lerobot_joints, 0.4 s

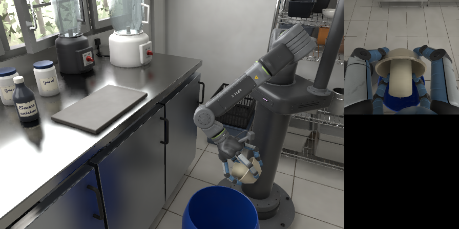R joints -57 73 -44 87 -93 -89 159, 373 353 676, -50 50 -70, 85 14 -50, 79, tips 0 -47 146, 45 0 146, 0 48 146, -50 0 146. Camera 860 925 1297, -29 -82 -49, -95 33 1
{"j1.pos": -57.2, "j2.pos": 73.0, "j3.pos": -44.5, "j4.pos": 86.9, "j5.pos": -93.4, "j6.pos": -88.7, "j7.pos": 158.8, "grip.pos": 53, "thumb_x.pos": 0.0, "thumb_y.pos": -46.6, "thumb_z.pos": 146.1, "index_x.pos": 44.6, "index_y.pos": -0.2, "index_z.pos": 146.1, "middle_x.pos": 0.2, "middle_y.pos": 48.5, "middle_z.pos": 146.4, "ring_x.pos": -50.2, "ring_y.pos": -0.4, "ring_z.pos": 146.1}

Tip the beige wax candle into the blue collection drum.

{"j1.pos": -44.7, "j2.pos": 82.3, "j3.pos": -34.2, "j4.pos": 75.8, "j5.pos": -88.3, "j6.pos": -99.0, "j7.pos": 157.3, "grip.pos": 43, "thumb_x.pos": 0.0, "thumb_y.pos": -36.9, "thumb_z.pos": 144.4, "index_x.pos": 28.9, "index_y.pos": -1.0, "index_z.pos": 142.4, "middle_x.pos": 1.2, "middle_y.pos": 32.5, "middle_z.pos": 143.4, "ring_x.pos": -35.0, "ring_y.pos": -1.1, "ring_z.pos": 143.3}
